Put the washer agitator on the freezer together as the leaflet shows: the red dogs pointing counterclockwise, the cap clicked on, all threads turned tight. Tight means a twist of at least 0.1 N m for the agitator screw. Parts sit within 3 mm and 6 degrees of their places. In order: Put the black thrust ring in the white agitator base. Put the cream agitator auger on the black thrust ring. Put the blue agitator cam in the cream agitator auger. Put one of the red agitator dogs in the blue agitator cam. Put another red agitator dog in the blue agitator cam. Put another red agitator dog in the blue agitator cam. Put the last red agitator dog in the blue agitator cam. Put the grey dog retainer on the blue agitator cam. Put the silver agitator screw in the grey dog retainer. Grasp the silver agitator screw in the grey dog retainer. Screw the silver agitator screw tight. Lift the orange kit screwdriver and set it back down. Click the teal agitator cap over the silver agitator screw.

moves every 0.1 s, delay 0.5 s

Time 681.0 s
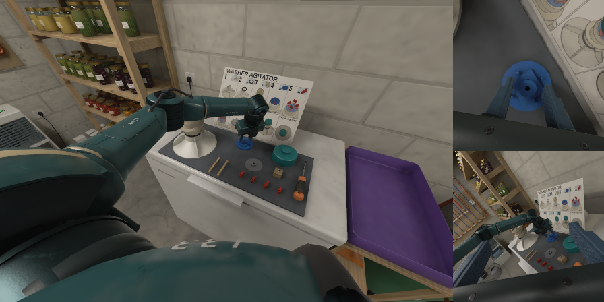C544 R592533289448506585581535546110e619546168 L522619390490595531596500529040e462550338

hold
L500501500500500500500
hold
hold
hold
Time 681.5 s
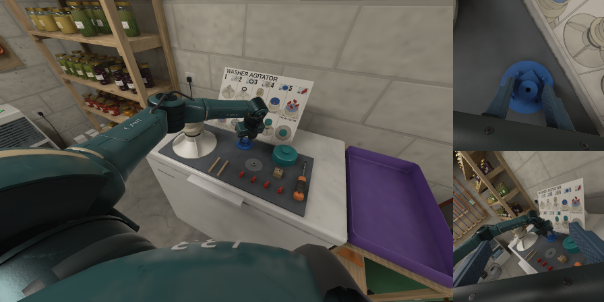C544 R592533289448506585581535546110e619546168 L522621390490595531596500529040e462552338

hold
L500500500500500500490
hold
hold
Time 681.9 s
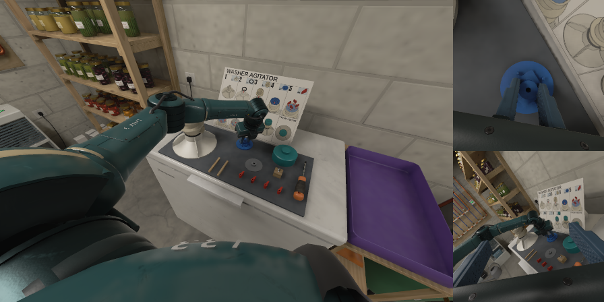C544 R592533289448506585581535546110e619546168 L522621390490594532596500529025e462552338

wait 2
L500494500
L499485500
L495472500
L488463500
L480458501
L472459501
L468460501e466478501
L466460501e467478498
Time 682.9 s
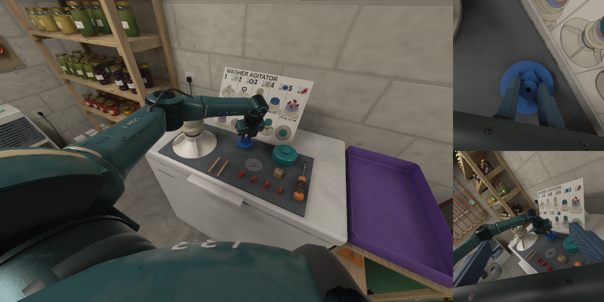C544 R592533289448506585581535546110e619546168 L521615390490594532596500529025e460549339

L465460501499500500500
L465462501
L461467502
L457475502
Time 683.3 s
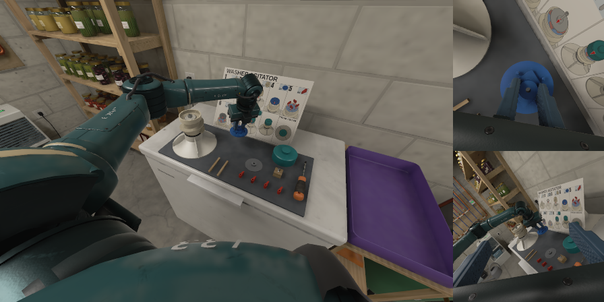C544 R592533289448506585581535546110e619546168 L510598390491594532596499529025e448540340

L454487502500501500500
L457496502
L468501501
L480501501
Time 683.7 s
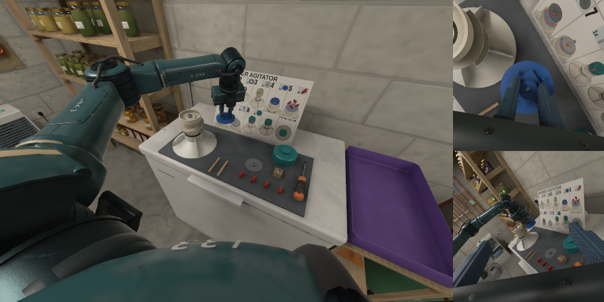C544 R592533289448506585581535546110e619546168 L495582391491594532596499529025e434533338

L491501501
hold
L499500500
hold
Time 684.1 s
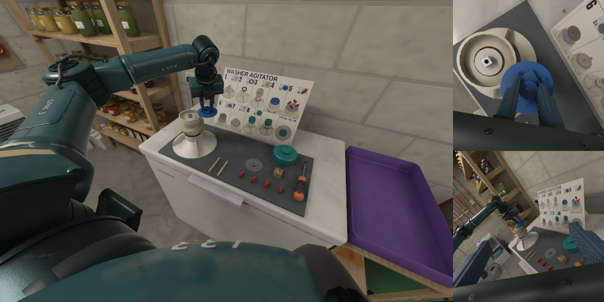C544 R592533289448506585581535546110e619546168 L479578392491594532596499528025e422533334

L499500500
L494500500
L488501500
L479501501
L474501501500501501500
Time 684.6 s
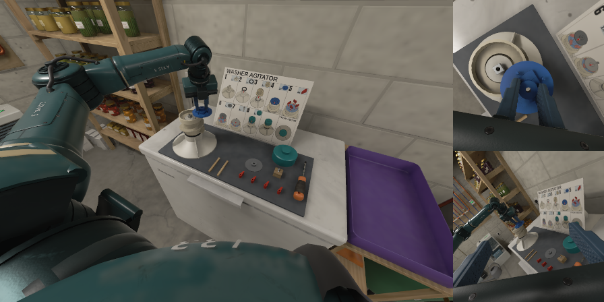C544 R592533289448506585581535546110e619546168 L476579392491594532596500528025e418534332

L476501501
L481502501
L489504501
L496505500
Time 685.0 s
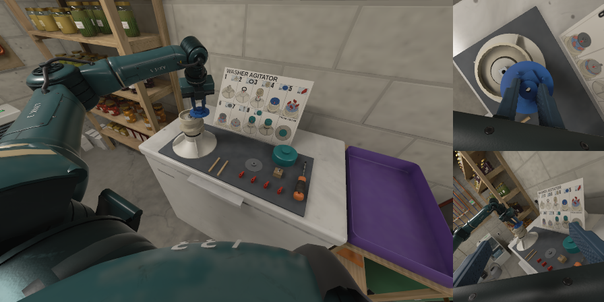C544 R592533289448506585581535546110e619546168 L471579392491594532596499528025e415534330

hold
L500501500
hold
hold
